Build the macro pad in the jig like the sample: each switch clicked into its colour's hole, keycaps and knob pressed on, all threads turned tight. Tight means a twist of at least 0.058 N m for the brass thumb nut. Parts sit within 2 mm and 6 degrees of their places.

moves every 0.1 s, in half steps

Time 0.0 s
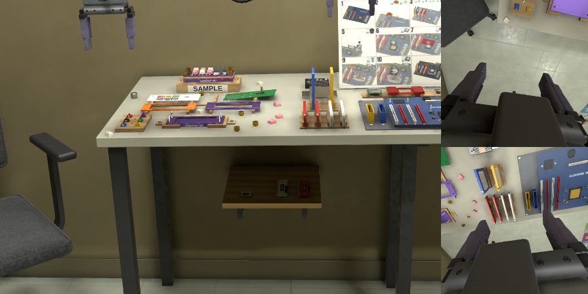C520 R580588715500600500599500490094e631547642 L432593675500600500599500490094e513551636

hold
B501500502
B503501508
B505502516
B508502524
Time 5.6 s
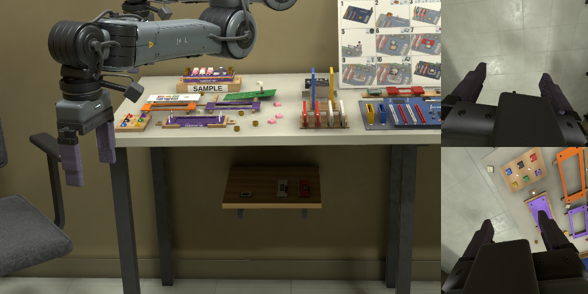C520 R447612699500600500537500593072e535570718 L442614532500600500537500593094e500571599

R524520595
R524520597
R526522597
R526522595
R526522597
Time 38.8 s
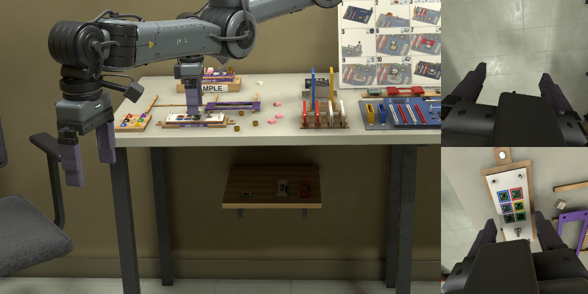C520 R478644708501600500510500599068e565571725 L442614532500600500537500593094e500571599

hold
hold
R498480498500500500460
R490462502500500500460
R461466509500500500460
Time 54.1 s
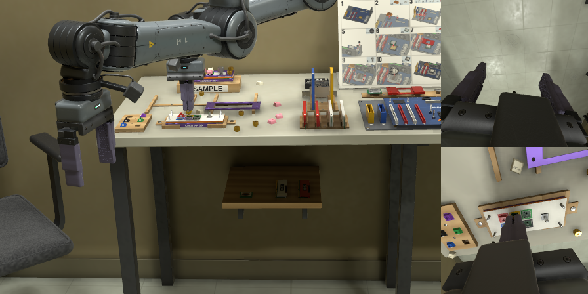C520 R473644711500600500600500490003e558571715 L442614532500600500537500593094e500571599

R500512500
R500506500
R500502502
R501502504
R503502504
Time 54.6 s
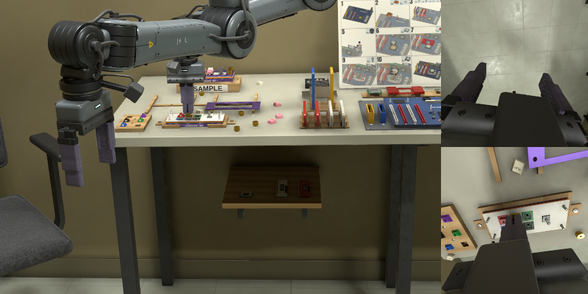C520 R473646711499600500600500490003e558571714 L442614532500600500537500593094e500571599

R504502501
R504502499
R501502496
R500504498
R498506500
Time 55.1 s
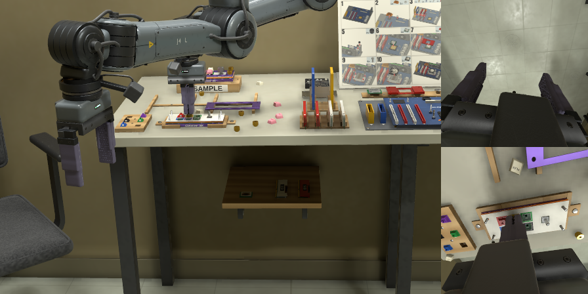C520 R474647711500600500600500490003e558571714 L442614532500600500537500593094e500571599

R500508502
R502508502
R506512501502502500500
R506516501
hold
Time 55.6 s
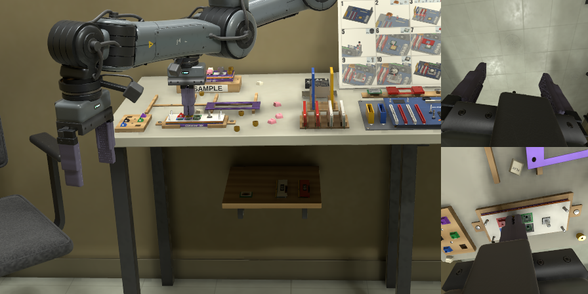C520 R474647711499600500599501490003e558571713 L441614532500600500537500593094e500571599

hold
R504508501
R500502500
R500500500
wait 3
R500502500500500500510
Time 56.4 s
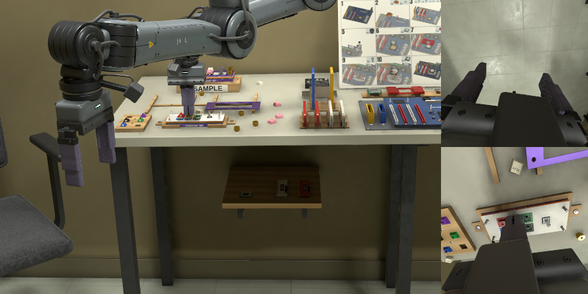C520 R474647711500600500599500489003e558571714 L442614532500600500537500593094e500571599

R500502500500500500509
hold
hold
hold
hold
hold
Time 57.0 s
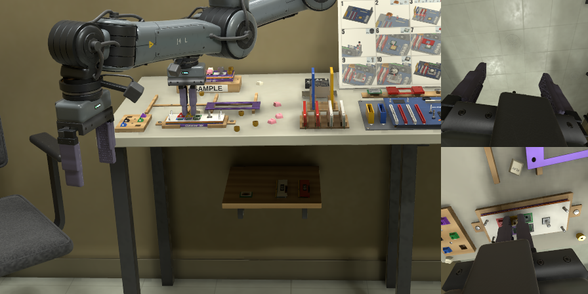C520 R474648711500600500599500489012e558571714 L442614532500600500537500593094e500571599

hold
R498478500
R494458501
R474454501
R449458497
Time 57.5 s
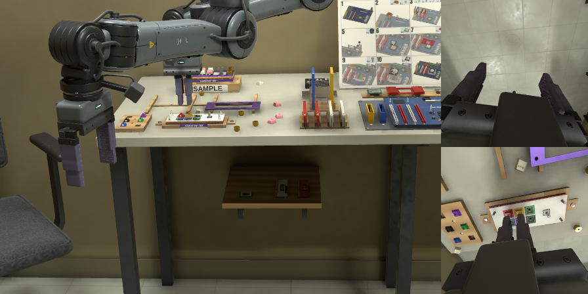C520 R470639711500600501599500490012e556572719 L442614532500600500537500593094e500571599

R428474495
R418490497
R422498496
R428500495
R438502497
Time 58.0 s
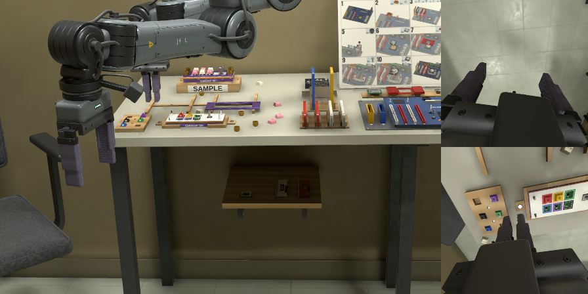C520 R449637710500600500599500490012e536570717 L442614532500600500537500593094e500571599

R449502497
R463508499
R475512498
R488508500
hold
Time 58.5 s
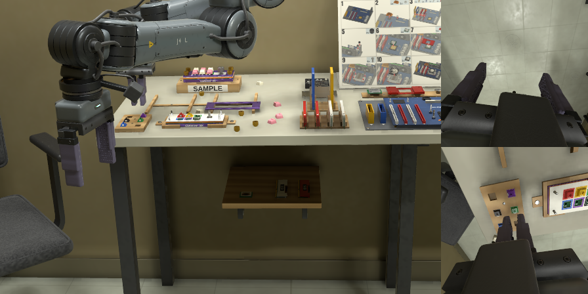C520 R441639710500600500599500490012e527568713 L442614532500600500537500593094e501571599

hold
hold
hold
hold
Re504502509
hold
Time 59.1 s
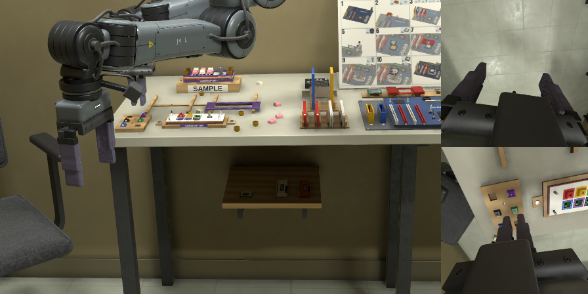C520 R441639710500600501599500489012e527568714 L442614532500600500537500593094e500571599

R500502502e506502511
R500512498e505502505
R502524500
R502526500
R500524500498498500500
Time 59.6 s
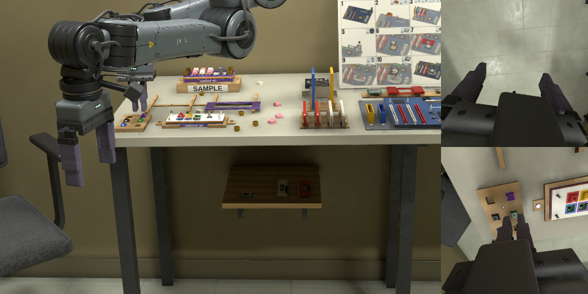C520 R441644710500600500599500490012e528568714 L442614532500600500537500593094e500571599

R500522500
R500520500e497500505
R500518500e498500509
R500516502e497500505
R500510500500500500500
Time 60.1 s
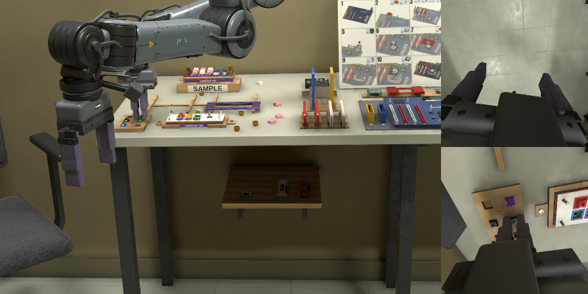C520 R441649710500600500600500490012e527568714 L442614532500600500537500593094e500571599

hold
hold
R500500500500500500488
hold
hold
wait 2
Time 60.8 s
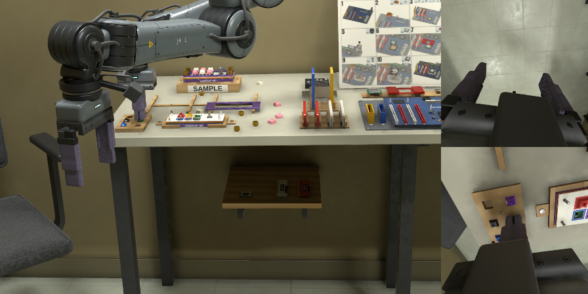C520 R441649710500600500600500490003e527568714 L442614532500600500537500593094e500571599

hold
R500496500
R500492500
R500488500
R500480500
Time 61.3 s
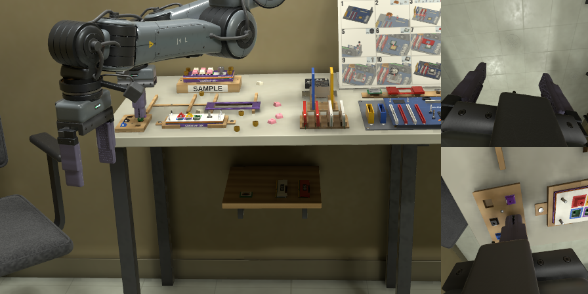C520 R441647710500600500600500490003e527568714 L442614532500600500537500593094e500571599

R504464499
R514452499
R547462503
R580480504
R598494502500502498500
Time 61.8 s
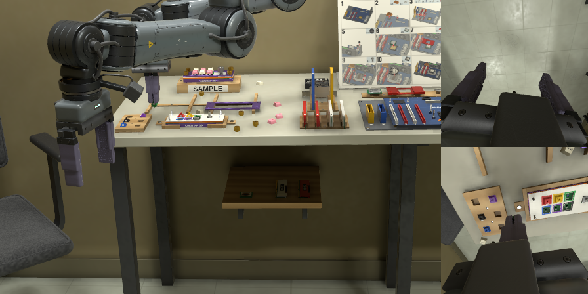C520 R451638711500600500600500490003e539571719 L441614532500600500537500593094e500571599

R596500501
R586502503
R576502502
R565504502
R555506502
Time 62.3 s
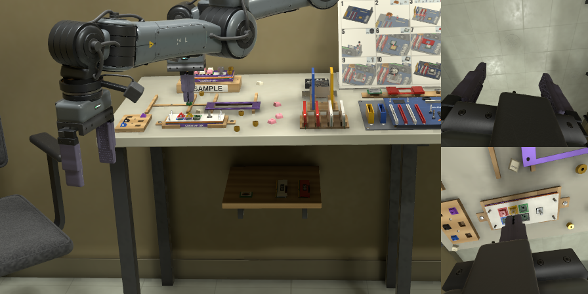C520 R476638711500600500599500490003e561571723 L442614532500600500537500593094e500571599

R535514502
R514522501
R504516499
hold
hold
R498500500
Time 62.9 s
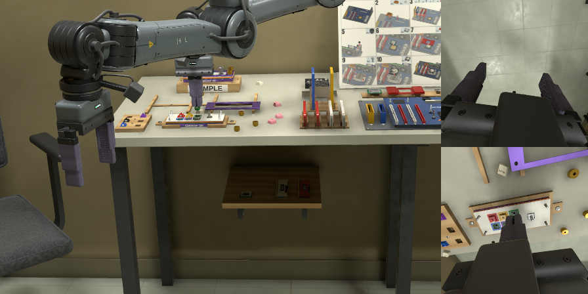C520 R479642711501600500599499490003e566571722 L442614532500600500537500593094e500571599

R498502500
R500510500
R500518500
R500518498
R500514498
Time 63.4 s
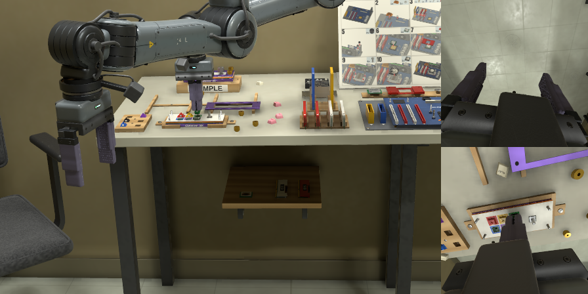C520 R479644711501600500599499490003e565571720 L442614532500600500537500593094e500571599

R500512498
hold
R498502502
hold
R501500504
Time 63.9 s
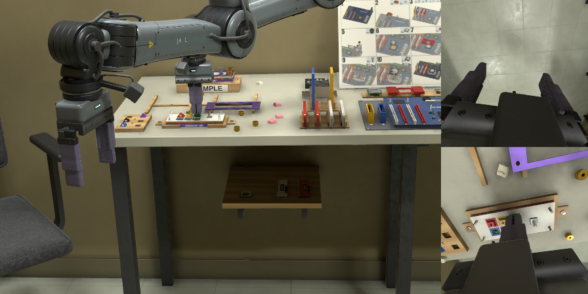C520 R479646711501600500599499490003e565571719 L442614532500600500537500593094e500571599

R504500501
R504502499
R502502498
R500504498
R500506500
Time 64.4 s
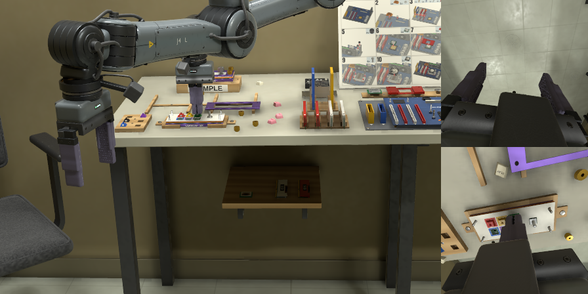C520 R479647711501600500599499490003e565571719 L442614532500600500537500593094e500571599

R500508502
R502508502
R506512501
R509516502
hold
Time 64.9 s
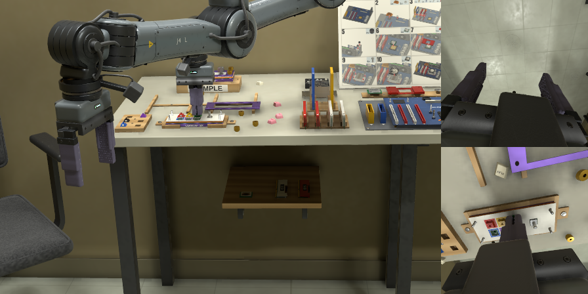C520 R479647711500600500599500490003e565571718 L441614532500600500537500593094e500571599

hold
R504508501
R500502500
R500500500
hold
hold
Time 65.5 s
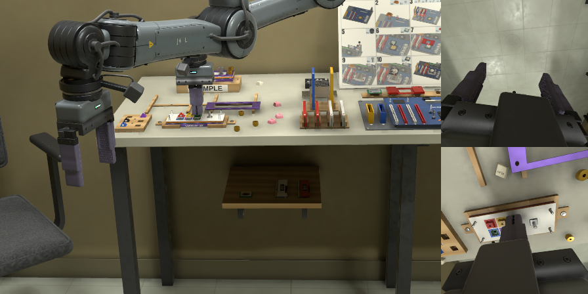C520 R479647711501600500599499490003e565571718 L442614532500600500537500593094e500571599

R500500500500500500510
R500502500500500500509
hold
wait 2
R500500500
hold
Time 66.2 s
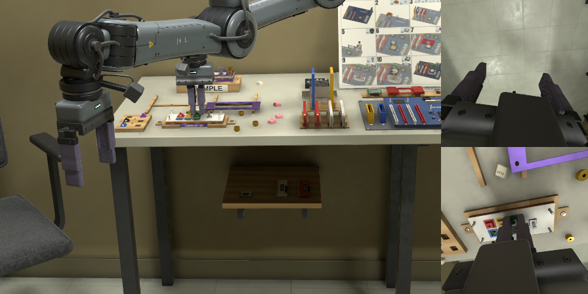C520 R479647711501600500599499490012e565571718 L442614532500600500537500593094e500571599

hold
Re504500509
hold
Re506500519
hold
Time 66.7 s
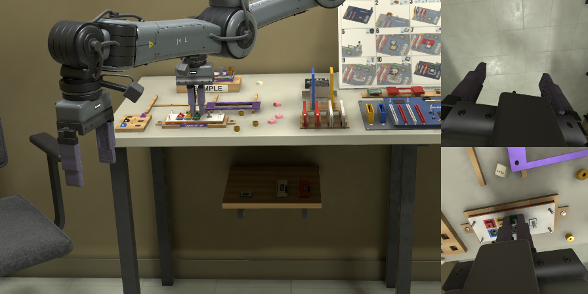C520 R479647711501600500599499490012e566571721 L442614532500600500537500593094e500571599

Re503500518
hold
Re499500518
R500482498
R498458502
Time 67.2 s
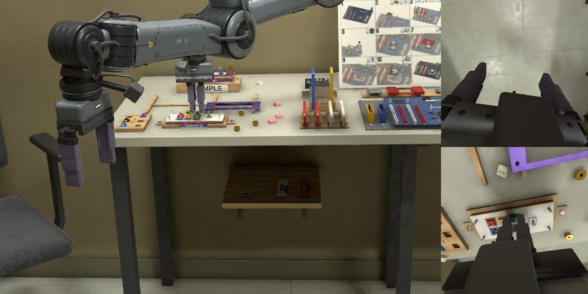C520 R479644711500600500599500490012e566571726 L442614532500600500537500593094e500571599

R477454494
R445460488
R416472485
R403488483
R401498482
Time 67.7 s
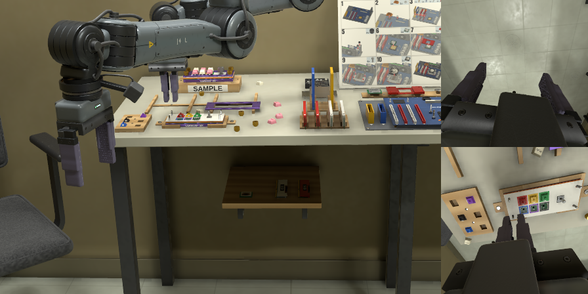C520 R460637708501600500599499490012e551572722 L442614532500600500537500593094e500571599

R403500481
R409500482
R418500485500500502500
R430500486
R441502488
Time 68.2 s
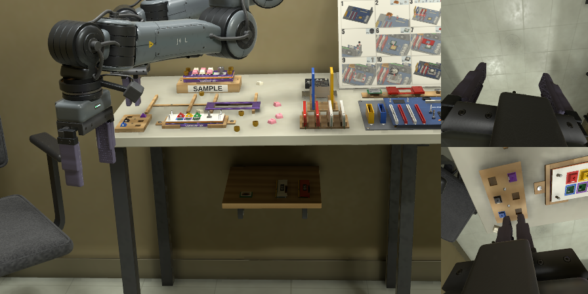C520 R438637704501600500599500490012e527568719 L442614532500600500537500593094e501571599

R454508492
R468512494e462484501
R483508497
hold
hold
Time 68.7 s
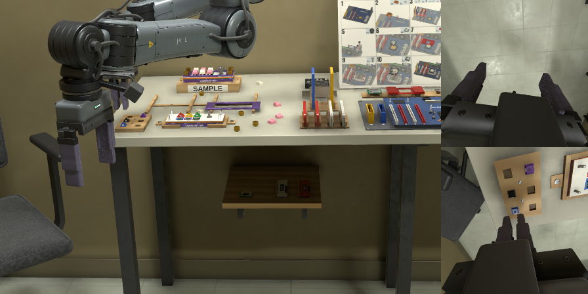C520 R431639703500600500599500490012e518565718 L442614532500600500537500593094e500571599

hold
hold
R500514500
R500526500
R500528500
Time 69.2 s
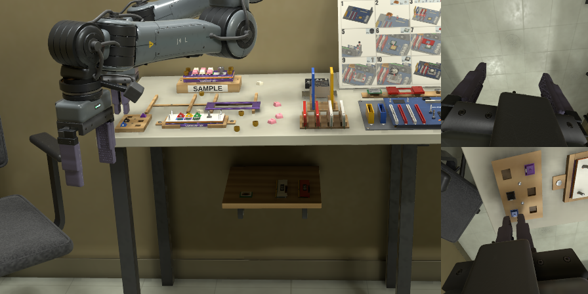C520 R431643703500600500599500490012e517564718 L442614532500600500537500593094e500571599

R500524500
R500522500
R500520498
R500518498
R502514500
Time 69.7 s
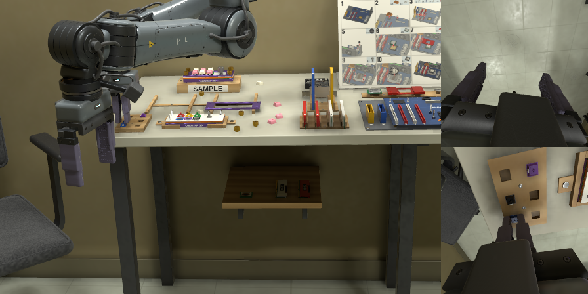C520 R431648702500600500599500490012e515563718 L442614532500600500537500593094e500571599

R500508502
hold
R500500500
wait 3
R500500500500500500488
hold
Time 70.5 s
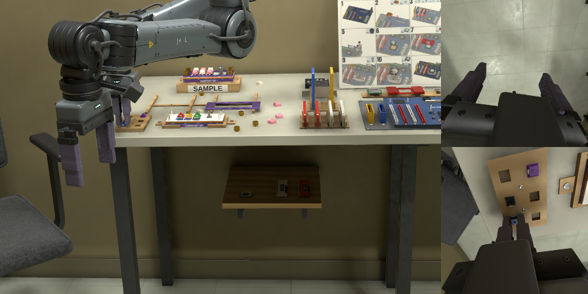C520 R431649702500600500599500490012e515563718 L442614532500600500537500593094e500571599

hold
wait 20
R500500500500500500510
R500500500500500500507
hold
hold
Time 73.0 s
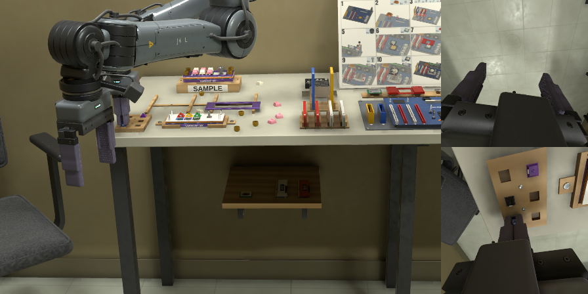C520 R431649702500600500599500490012e515563718 L442614532500600500537500593094e500571599

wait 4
R500498500
hold
hold
hold
R500500500500500500487
hold
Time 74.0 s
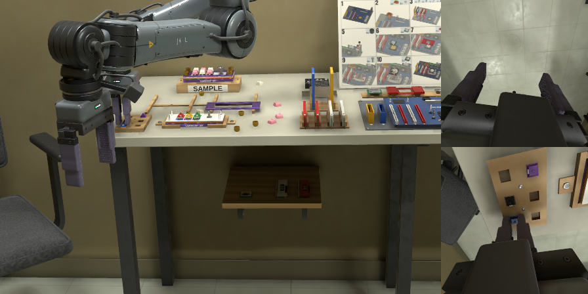C520 R431649702500600500599500490013e515563718 L442614532500600500537500593094e500571599

hold
hold
hold
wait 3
R500496500
R500492500
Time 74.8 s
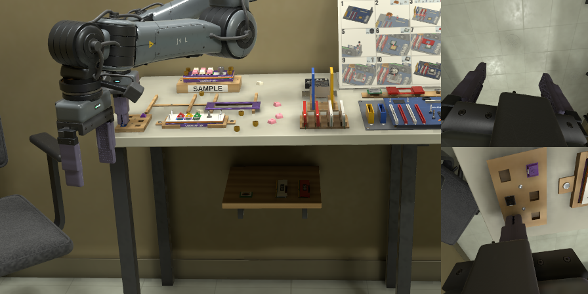C520 R431649702500600500599500490003e515563718 L442614532500600500537500593094e500571599

R500488500
R502482500
R506466501
R517458503
R546468506
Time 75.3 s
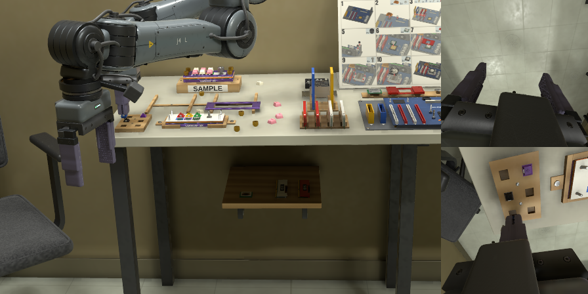C520 R432642702500600500599500490003e520565718 L442614532500600500537500593094e500571599

R577486510
R592498512
R589500510
R579500508
R570502507
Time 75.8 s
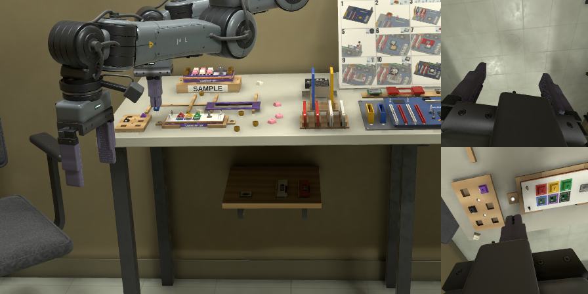C520 R455639705500600500599500490003e543571722 L442614532500600500537500593094e500571599

R561504509
R552504507
R535510504
R521516502
R508512501
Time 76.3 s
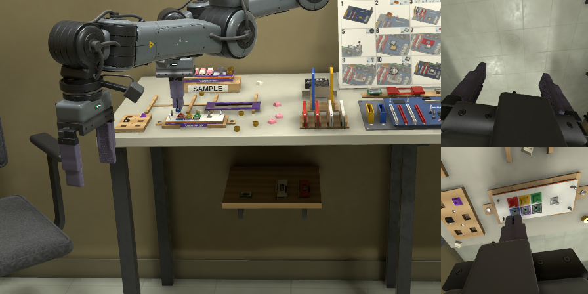C520 R467641706500600500599500490003e555572724 L442614532500600500537500593094e500571599

hold
hold
hold
R498508500
R498516500
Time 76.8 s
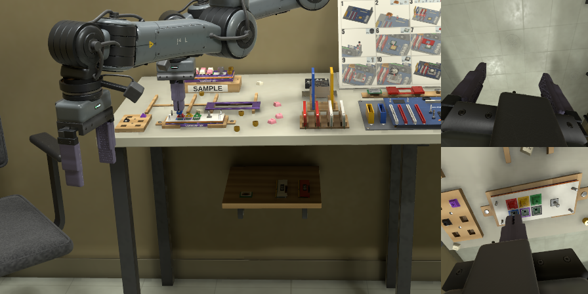C520 R468643706500600500599500490003e555572724 L442614532500600500537500593094e500571599

R498518500
R498516498
R498512498
R498506498
R498502502
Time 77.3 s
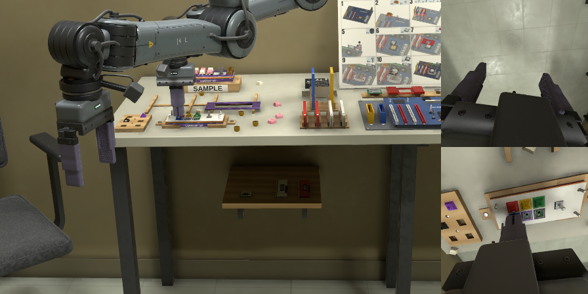C520 R467646706500600500599500490003e554572724 L442614532500600500537500593094e500571599

hold
R501500504
R504500501
R504502499
R504502497
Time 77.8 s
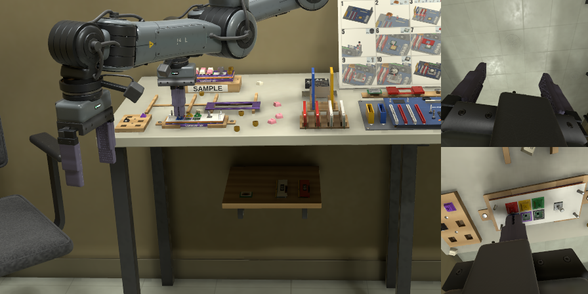C520 R468646706500600500599500490003e554572724 L442614532500600500537500593094e500571599

R500502498
R498506500
R500508502
R502508502
R504512501
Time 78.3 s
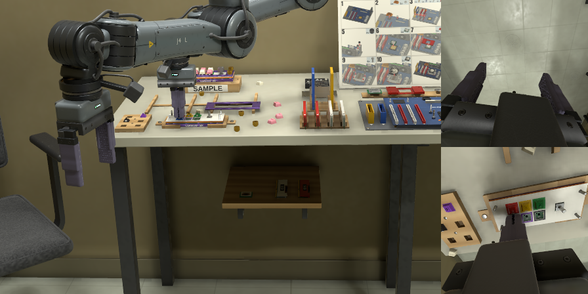C520 R467647706500600500599500490003e554572723 L442614532500600500537500593094e500571599

R506514501
hold
hold
R504506501
R500500500
hold
R500500500
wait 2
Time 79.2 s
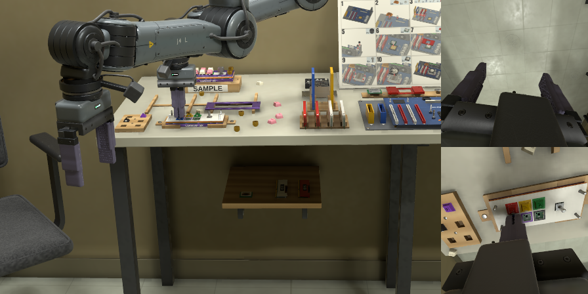C520 R467647706500600500599500490003e554572723 L442614532500600500537500593094e500571599

R500502500500500500510
R500502500500500500509
hold
hold
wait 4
R500480500
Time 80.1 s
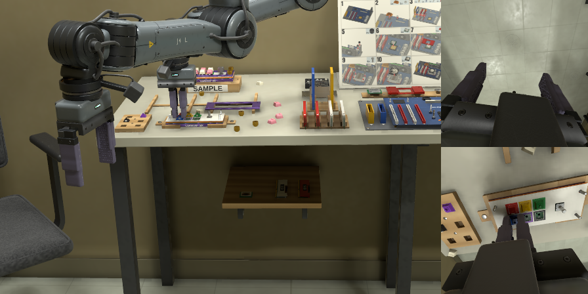C520 R467647706500600500599500490012e554572723 L442614532500600500537500593094e500571599

R496462503
R481456510
R463458519
R444472527
R434490530
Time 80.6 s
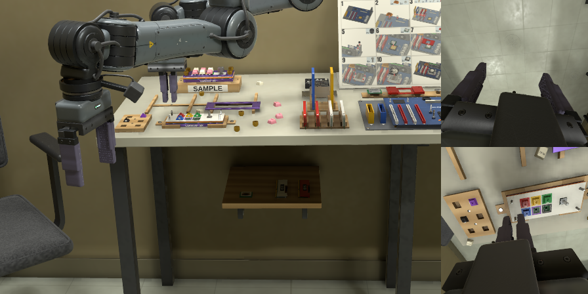C520 R462637709500600500599500490012e549572722 L442614532500600500537500593094e500571599

R436498530
R442500529
R450502525
R459504522
R470508516
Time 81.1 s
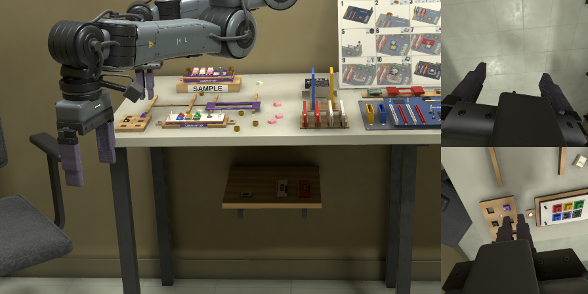C520 R445637718500600500599500490012e534570722 L442614532500600500537500593094e500571599

R479510510
R489506506
hold
hold
R500514500
